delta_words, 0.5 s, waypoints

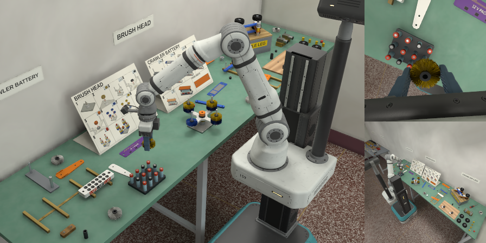R -132 1078 1374, 0 100 -1, 13 1 99, 50. Base. Camera 1239, 0 58 82, 100 0 0

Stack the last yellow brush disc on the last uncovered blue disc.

R right 102 up 1 away 166 cw 19 close 3 B500500500
